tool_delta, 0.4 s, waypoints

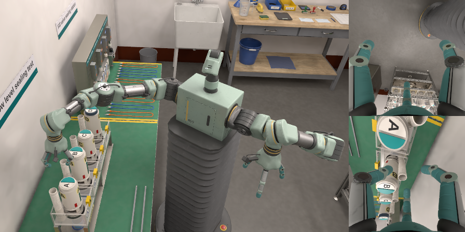R -466 1042 950, -11 99 8, -96 -13 25, 70, tips 0 -43 147, 37 21 147, -37 22 147. L 377 921 779, 0 100 0, -64 0 77, 142, tips 0 82 147, 71 -41 147, -71 -41 147. Base. Camera 1447, 3 63 78, 100 -5 0

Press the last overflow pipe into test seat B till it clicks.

done
